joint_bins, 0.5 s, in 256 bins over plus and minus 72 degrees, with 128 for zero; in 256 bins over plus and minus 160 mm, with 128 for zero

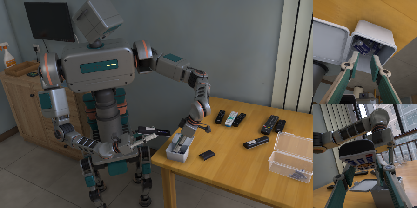R joints 29 0 -43 77 -59 46 62, 534 197 136, 18 92 35, 98 -16 -8, 44. L joints 75 44 -67 72 -119 118 47, 594 310 63, -25 -38 -89, 87 -50 -3, 26. Torso joints 224. Camera 1722 -11 923, -87 18 -46, 24 97 -8

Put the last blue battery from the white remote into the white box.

128 128 128 128 128 128 128 61 136 129 127 131 128 136 130 46 128
